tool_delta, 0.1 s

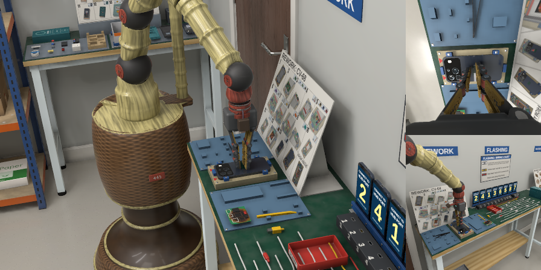R 56 930 1534, 0 100 1, 98 0 20, 13. Base. Camera 1782, -3 48 88, 100 7 0

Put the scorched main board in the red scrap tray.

R500499496500500499500 B500500500
